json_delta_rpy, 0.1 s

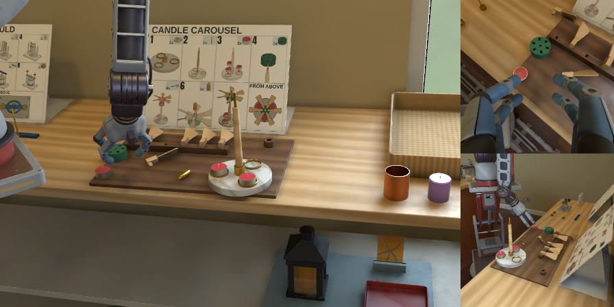R 489 192 92, 6 58 -81, 99 -11 0, 52, tips 18 -34 146, 18 34 147, -18 34 147, -18 -34 147. Base. Camera 59 -1078 731, 44 77 -45, 85 -52 -7

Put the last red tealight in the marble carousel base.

{"arm": {"position": {"x": -9.9, "y": 17.6, "z": -5.5}}}
